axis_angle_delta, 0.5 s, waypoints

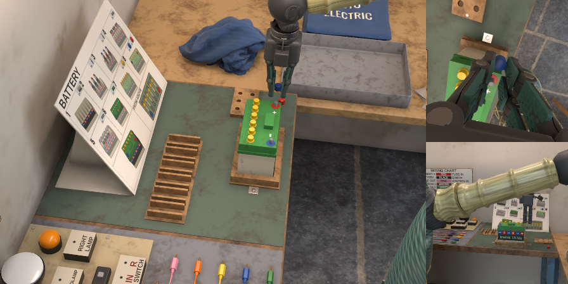R 629 -367 163, 0 -1 -100, -91 -41 0, 16. Camera 124 715 1133, 38 -60 -70, -83 -55 2

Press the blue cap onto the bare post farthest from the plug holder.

position: -5.7 12.5 2.1; rotation: -0.20 0.97 0.12 0.2; gripper: 0.0
